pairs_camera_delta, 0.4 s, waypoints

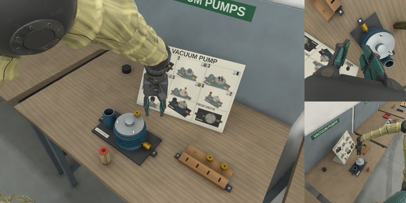R 9 26 829, -2 72 70, -100 -2 0, 40. Base. Camera 1653, 2 -71 -70

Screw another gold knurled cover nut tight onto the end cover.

position x=+129 y=+69 z=-30 rotation rx=-0.7 ry=+14.3 rz=+13.8 | base forward=+0 left=+0 turn_left=+0.0
